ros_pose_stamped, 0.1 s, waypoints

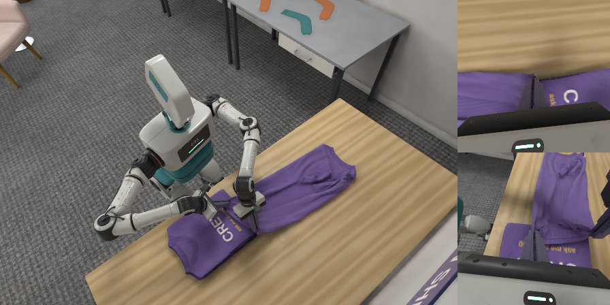R 404 -106 875, 14 62 -78, 97 -23 0, 4. L 585 -114 878, 31 -14 -94, -24 -97 7, 4. Base. Camera 867 -471 2097, -42 40 -82, 76 64 -8
right_pose: {position: {x: 0.4043, y: -0.1058, z: 0.8748}, orientation: {x: -0.739, y: -0.584, z: -0.262, w: 0.209}}
right_gripper: {position: 0.0036}
left_pose: {position: {x: 0.5853, y: -0.1140, z: 0.8780}, orientation: {x: 0.978, y: -0.114, z: 0.165, w: 0.055}}
left_gripper: {position: 0.0045}
base: {forward: 0.0000, left: 0.0000, turn_left: 0.000}

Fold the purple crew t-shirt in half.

right_pose: {position: {x: 0.4074, y: -0.0959, z: 0.8748}, orientation: {x: -0.732, y: -0.593, z: -0.260, w: 0.212}}
right_gripper: {position: 0.0013}
left_pose: {position: {x: 0.5884, y: -0.0999, z: 0.8781}, orientation: {x: 0.977, y: -0.123, z: 0.164, w: 0.056}}
left_gripper: {position: 0.0021}
base: {forward: 0.0000, left: 0.0000, turn_left: -0.029}
